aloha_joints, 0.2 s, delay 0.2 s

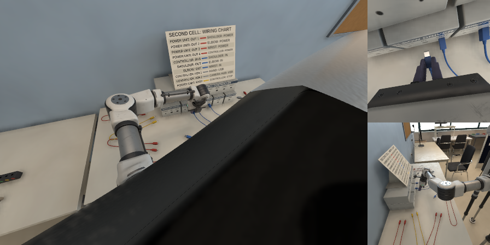R joints 4 92 102 97 -69 -76 -85, 643 -438 53, 34 -12 -93, -34 -94 0, 14. Torso joints 650. Base. Head -37 51. Camera 231 -46 636, 50 -38 -78, -60 -80 0
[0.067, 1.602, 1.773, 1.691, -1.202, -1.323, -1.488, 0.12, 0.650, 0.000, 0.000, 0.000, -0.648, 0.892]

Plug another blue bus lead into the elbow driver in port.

[0.075, 1.592, 1.780, 1.655, -1.198, -1.308, -1.468, 0.00, 0.651, 0.000, 0.000, 0.000, -0.648, 0.892]
